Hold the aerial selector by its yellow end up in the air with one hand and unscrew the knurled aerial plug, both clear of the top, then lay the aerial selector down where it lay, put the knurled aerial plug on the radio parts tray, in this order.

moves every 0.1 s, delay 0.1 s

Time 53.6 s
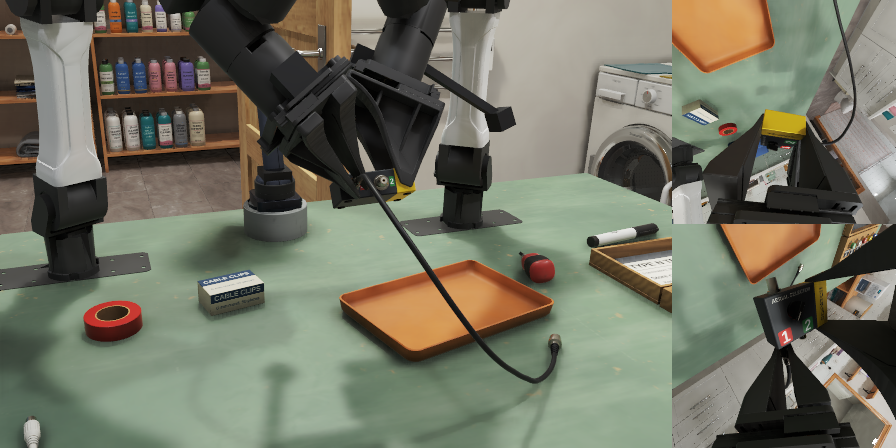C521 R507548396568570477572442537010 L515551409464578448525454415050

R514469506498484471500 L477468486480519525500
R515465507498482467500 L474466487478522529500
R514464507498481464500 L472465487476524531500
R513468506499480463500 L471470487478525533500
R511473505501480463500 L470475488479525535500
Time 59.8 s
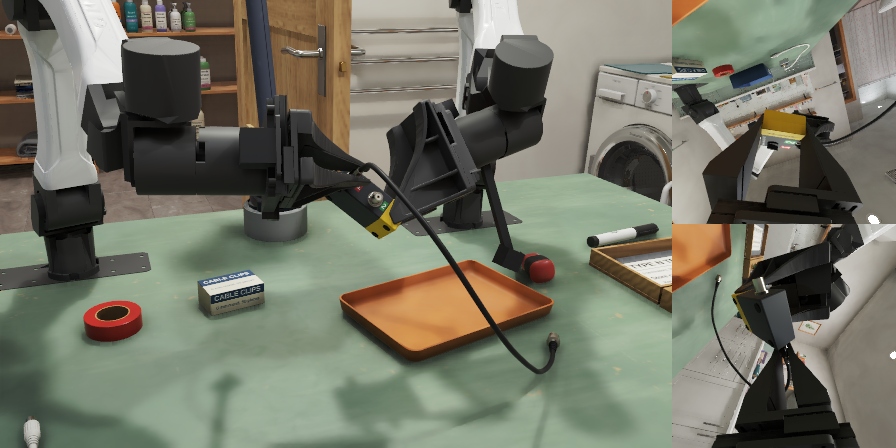C521 R509547396599503516496409540010 L511561404409517461528456415050

hold
hold
hold
L496491505495506503500
R498497494
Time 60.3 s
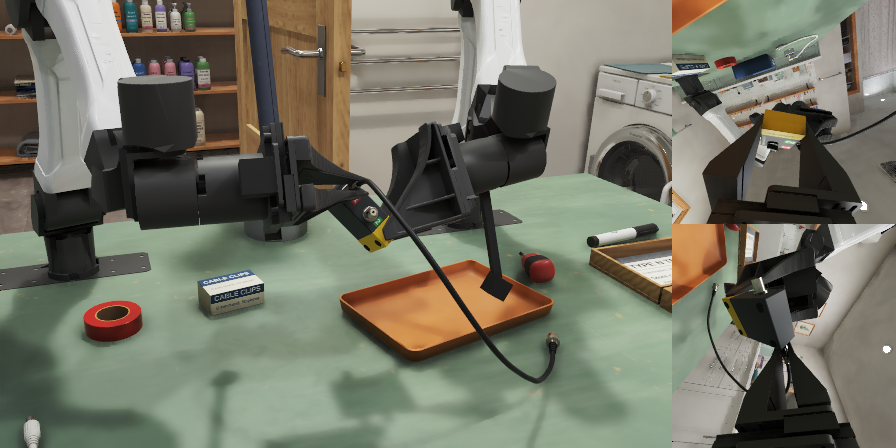C521 R508546397598498519491408539010 L510561404407511464528457414050

hold
hold
hold
hold
hold
R500501490498506506520 L500497505498501495500
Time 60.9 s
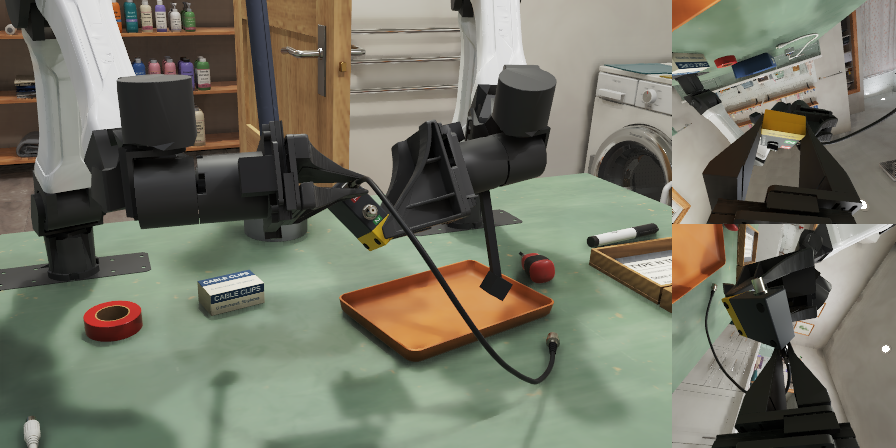C521 R508546397598498519490408538010 L510561404407511464528457414050

R501504487497510514526 L504498506500498488500
R500508488496512521500 L509499508503494481500
R498504491494513525500 L514492507503490476500
R496502496492513528500 L515479504500489473500
R494505498493514530500 L516473503499487471500
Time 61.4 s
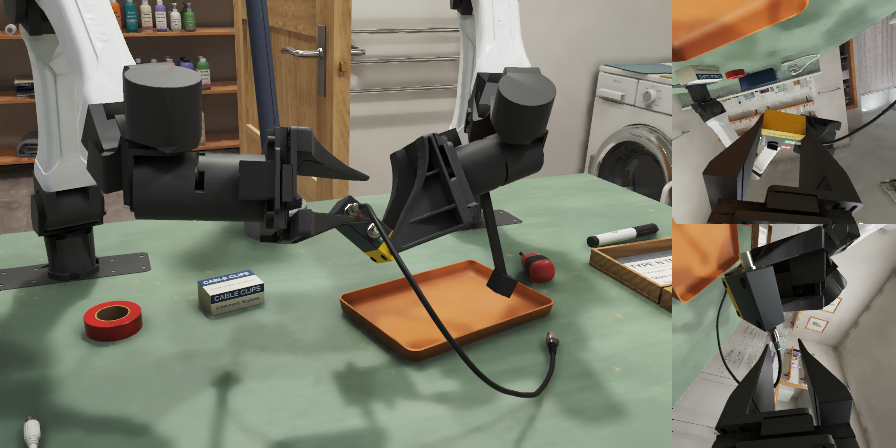C521 R509548394599513510507409540036 L512565407412527462527461412050

R493508501493514532500 L517472504500486470500
R490509501494515533500 L519474505501484470500
R488510499494515534500 L519479504504484470500
R486510498494516534500 L519484502506483471500
R485512497495515534500 L518483501506483471500
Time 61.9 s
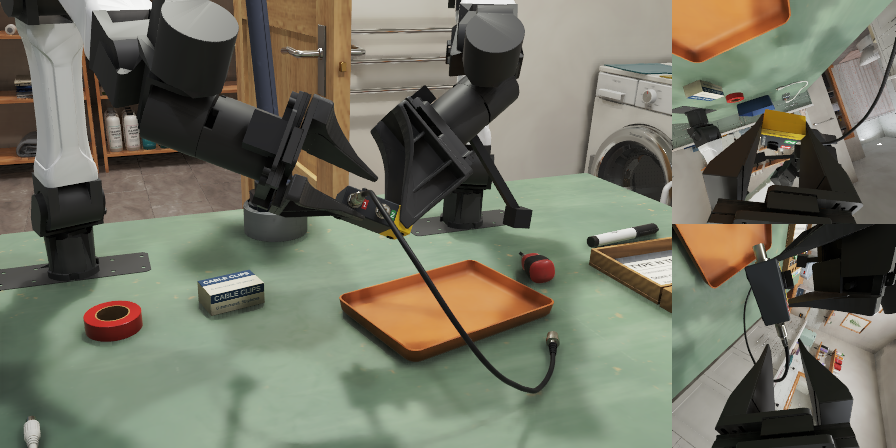C521 R509549394590543495541419542036 L515560409431554453526458413050

R485515498495515534496 L517481501505482471500
R485512500497516532500 L514477500505482471500
R488508501497516528492 L509476498504483473500
R492496505497512519500 L502477495502487480500
R495487507496508510500 L496478492499492488500
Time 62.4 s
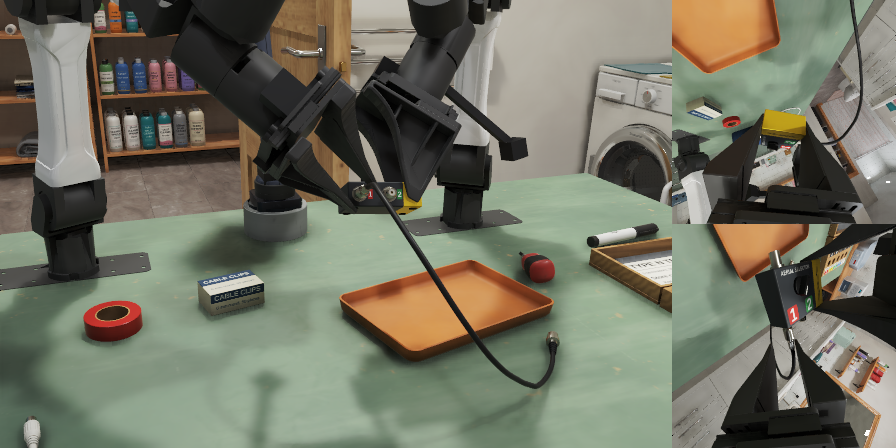C521 R507548394572566479568438539028 L517553410458575448526455414050

R497489508498504504500 L493481491497496496500
R499492508499501501500 L492485491496499500500
R499492507 L492487491
R499492505
R499492505500500499472
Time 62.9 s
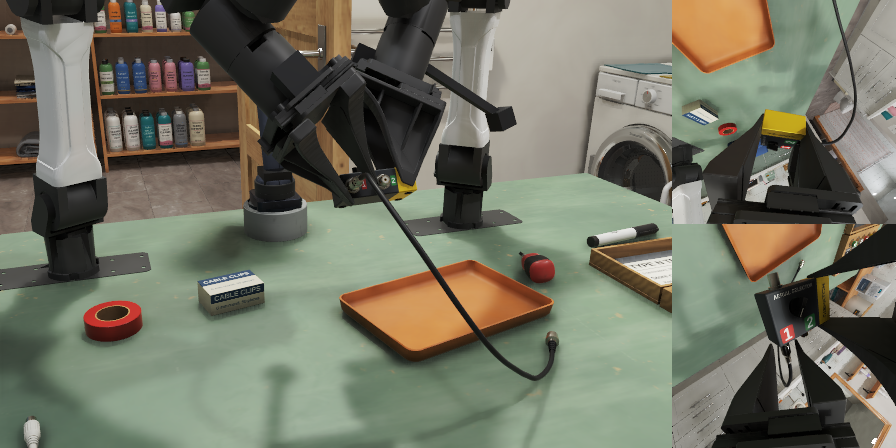C521 R507548396568570476573443538028 L516551409464577448525454415050

hold
hold
hold
R501489503499498495500 L492483489493502505500
R506483503497494489500 L487477488489507510500
R509477504497490482500 L483473486485512516500
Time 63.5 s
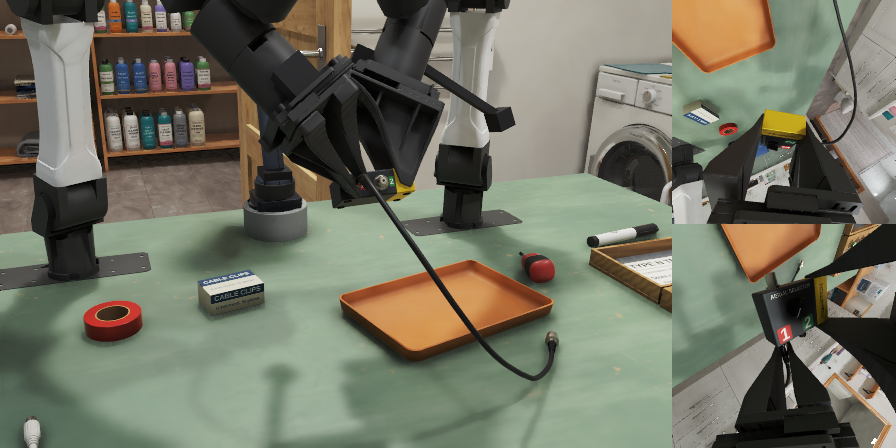C521 R507548396568570476572442538010 L515551409464578448525454415050

R512472506498486474500 L479469485482516522500
R514467508499483469500 L475467486479521527500
R514464508499481465500 L473465486477523529500
R514466507499480463500 L472467486477524532500
R513471506500479463500 L471473487478524534500
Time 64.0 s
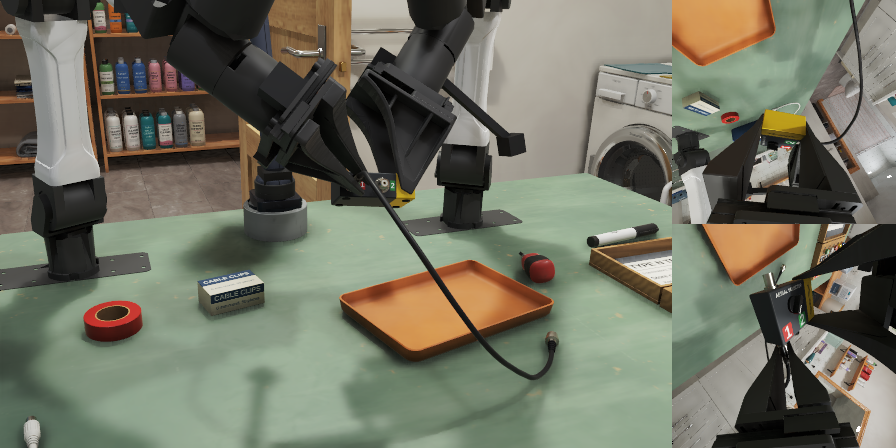C521 R508546396584553487553427543010 L515552408445566448525454415050

R510473506501479462500 L471477488479525536500
R507472506502480462500 L472477491479526536500
R505470506502479462500 L474476494479526535500
R502471508501479463500 L476477498479526534500
R499483506503482468500 L479490499483524532500
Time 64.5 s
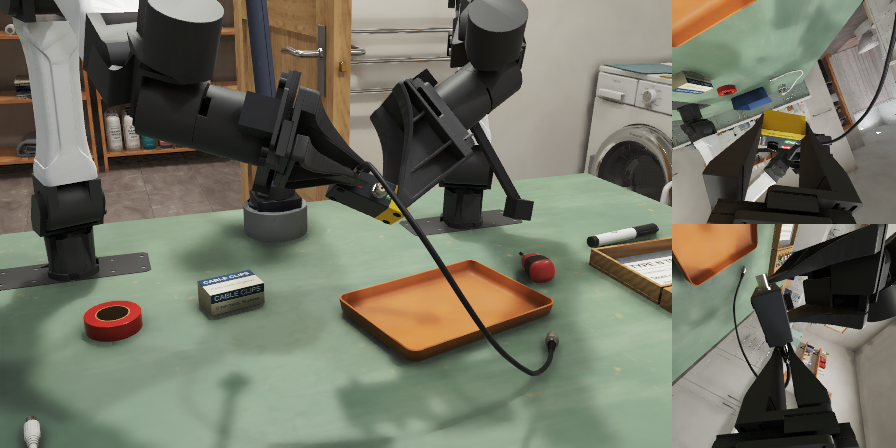C521 R509542396598520505515413547010 L513554405419536453527452416050

R497504501507487475500 L483511499490521530500
R496515498509491483500 L487521501495518525500
R497514498508494489500 L491515504
L492501505496510511500
L493488505
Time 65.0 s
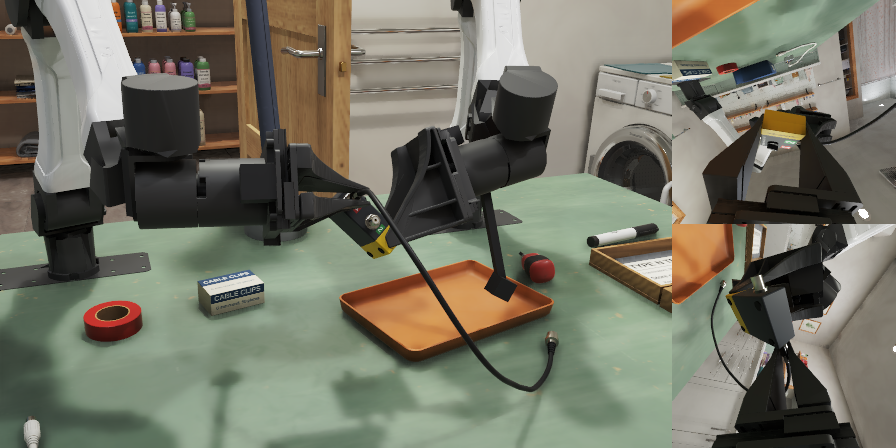C521 R509549396599501516495407537010 L511564404408514464528459413050

hold
hold
hold
hold
hold
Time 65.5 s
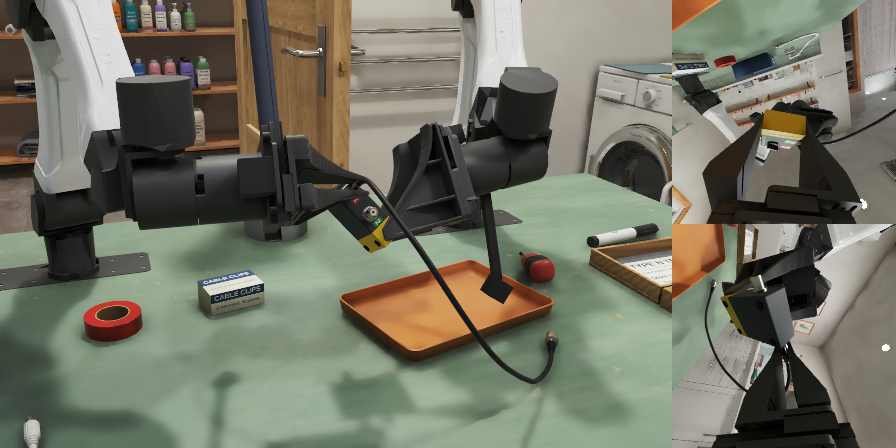C521 R508546396598497518490408539010 L510561404407511465527457414050

R500502494499505506520 L500497505498501495500
R500505491497509514526 L504499507500497488500
R500509491496511521500 L509500509503493480500
R499506494494513526500 L514492509503490475500
R497502496492513528500 L514480507501488472500
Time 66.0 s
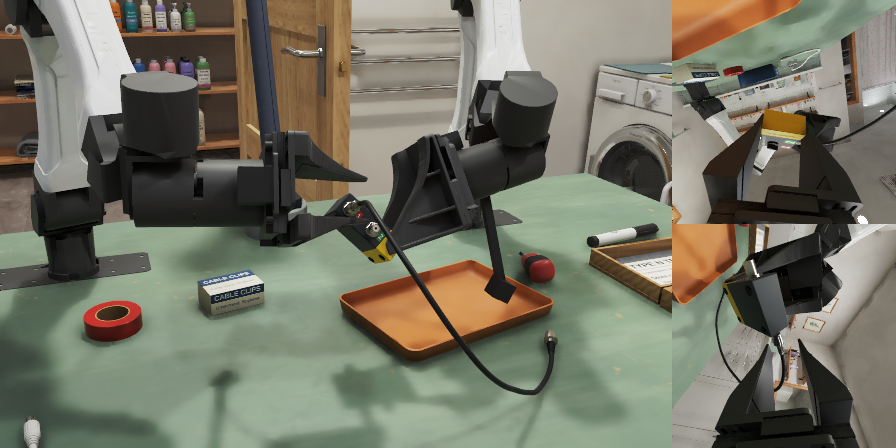C521 R509548394599510511505408539036 L511566407410524463526461412050

R495504500493513531500 L516473504500487471500
R493507502494514532500 L518473505501485470500
R489509501494515533500 L520475505502484470500
R486510499494515534500 L520480503504483470500
R485511498494515534500 L519484502506483471500
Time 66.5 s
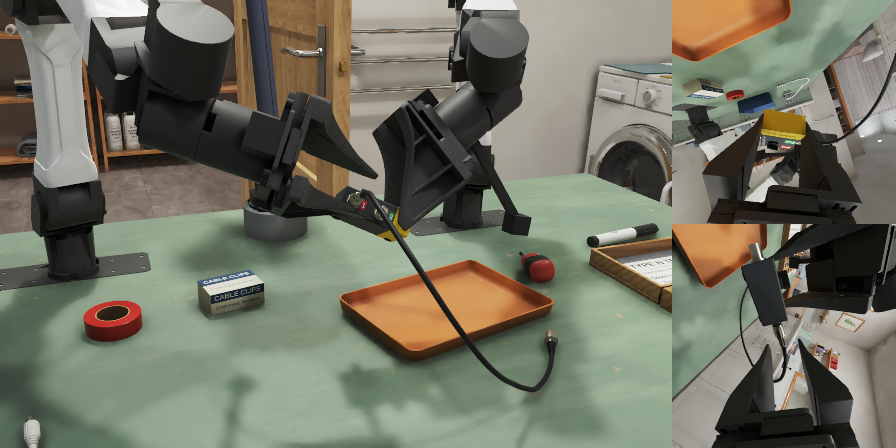C521 R509549394592540496538417542036 L515560409428551453526458413050

R485512497495515534500 L518483501506483472500
R485514497496515534496 L517480500505483472500
R486513500497516532500 L514476499504482471500
R488509502498516529495 L510475498504483472500
R493498506497512520500 L501477495502487479500
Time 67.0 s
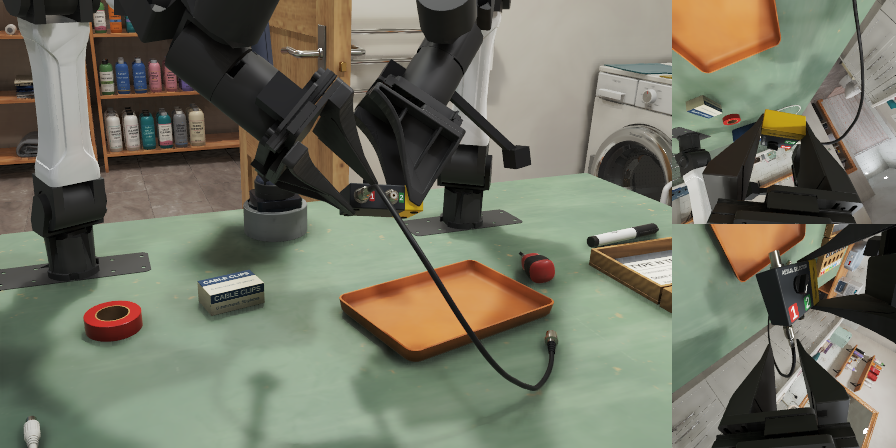C521 R507548394574564480566436539027 L517554409455573448526455414050

R497487509496507510500 L495479493499492488500
R498488509497504504500 L493483493497496495500
R499492507499501500500 L492486492496499500500
R499493506
hold
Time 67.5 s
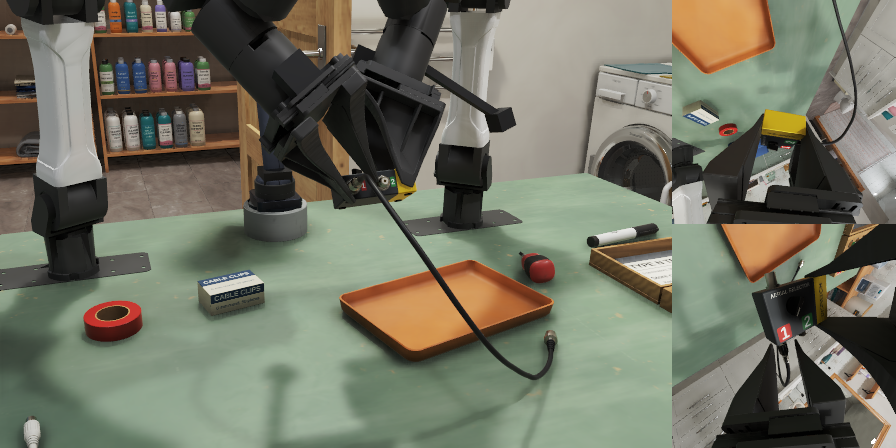C521 R507548396568570476573443538027 L516551409465578448525454415050

R498492505500501499472
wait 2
R499492505
R500491505500500497500 L492485490495501503500
R503486504499496492500 L488480488491505508500
R507481504498491485500 L483474487487509513500
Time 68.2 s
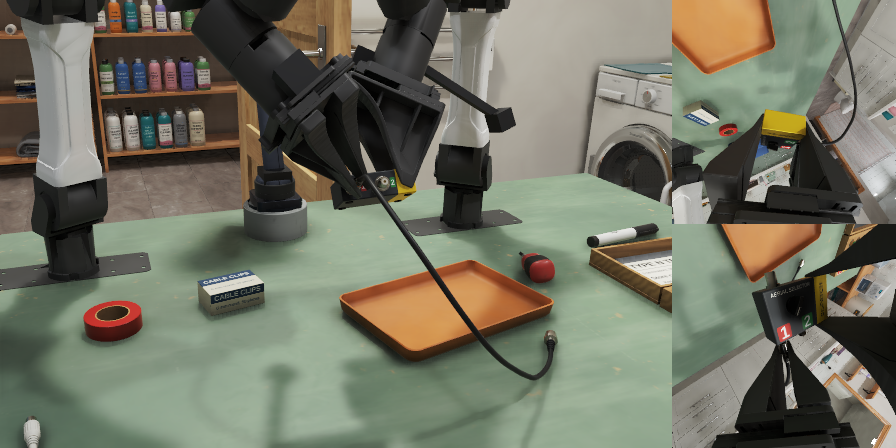C521 R507548396567570476573443538010 L515551410464578448525454415050

R510475505498488477500 L480470485484514519500
R513470508499484471500 L475467485480519524500
R515466509499482466500 L474465486478522529500
R515464509498480464500 L473463486476524531500
R514468507499480463500 L471468487477525534500
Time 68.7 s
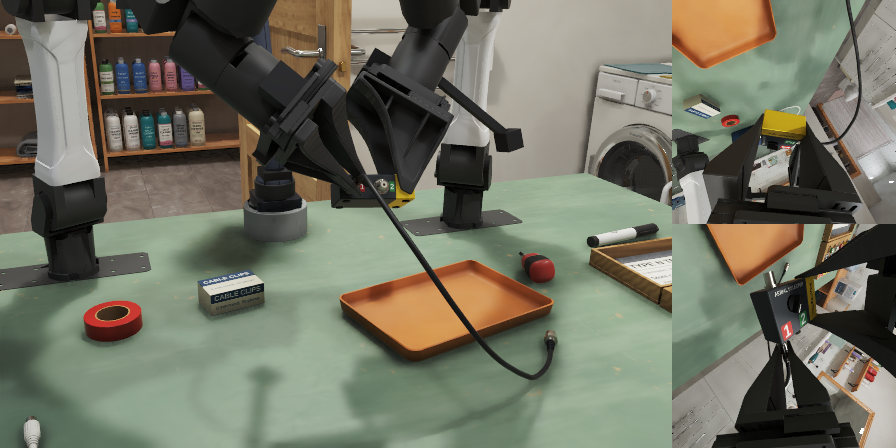C521 R508547396582556486556429542010 L516552408448568448525454415050

R511472506501479462500 L470473487479525536500
R508473505501480462500 L469475489479525537500
R506471506501479462500 L471475492479526536500
R504470506501479463500 L473475495479526535500
R501475506501480465500 L476480498480526534500
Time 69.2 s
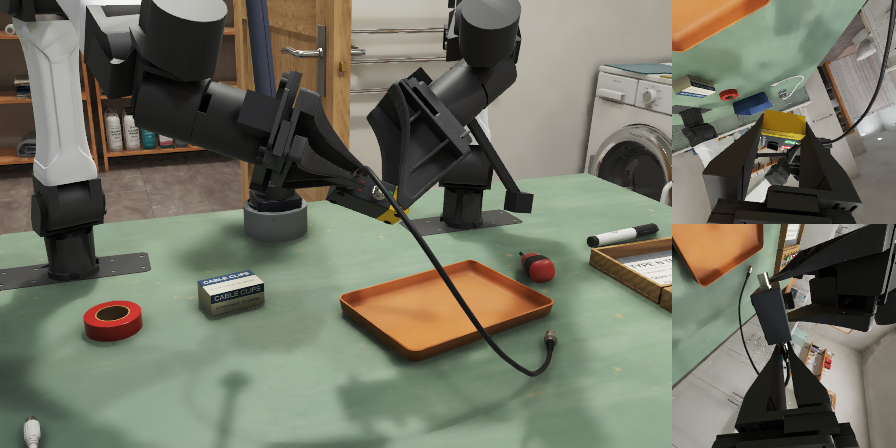C521 R508543396597524503520414546010 L513555405422541453526453416050

R498493502505485471500 L481500499486523532500
R496511499509489479500 L486518500493520529500
R497514498509493486500 L491519503496515522500
R497507498
R497494499 L494494505
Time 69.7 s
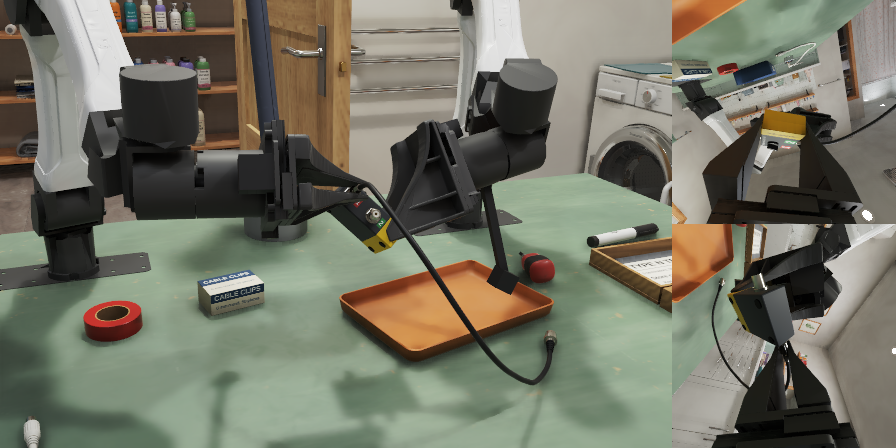C521 R508549396599502517496407537010 L511564404408515464528459413050

hold
hold
hold
hold
hold
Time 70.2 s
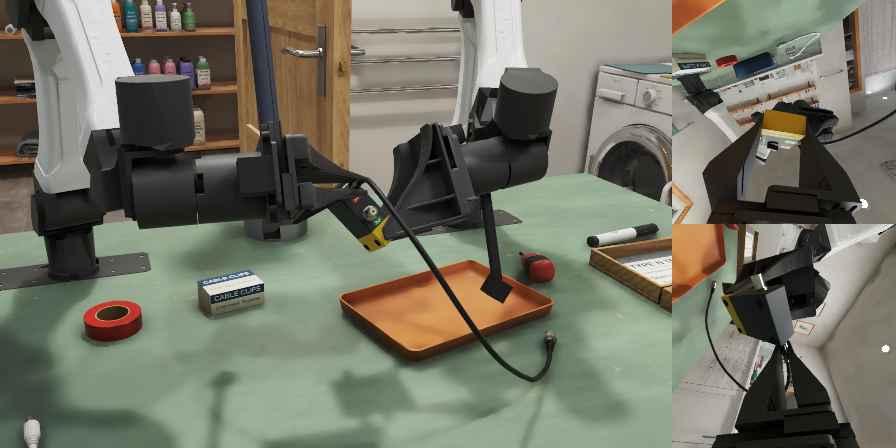C521 R508546397598497519490408539010 L510561404407510465527457414050

R501502493499506506520 L501498503499500495500
R502505490497509514526 L505499505501496488500
R502510490496512521500 L509500508504493480500
R501507493494513526500 L514491508503489475500
R498503496492513528500 L514478505500488472500
